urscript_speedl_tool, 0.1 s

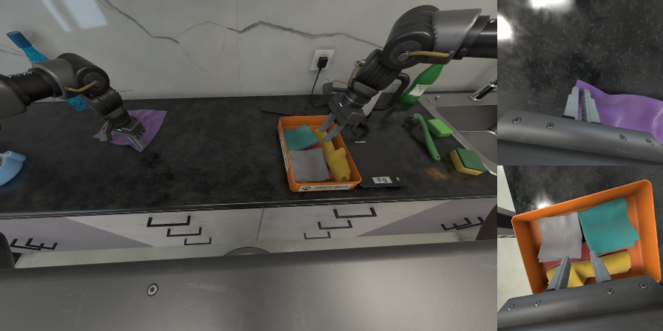R 260 406 404, -27 96 -7, -6 5 100, 37. L -436 509 442, 0 100 1, -95 -1 30, 8. Base. Head -3 56. Camera 522, 0 83 56, 100 0 0

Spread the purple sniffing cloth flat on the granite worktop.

speedl(in_tool([0.000, 0.000, 0.000, 0.00, 0.00, 0.00]), a=5) # right
rq_move(169) # right
speedl(in_tool([0.007, -0.075, 0.000, -0.02, 0.01, -0.29]), a=5) # left
rq_move(234) # left
set_base([0.000, 0.000, 0.00])
set_head([0.00, 0.00])
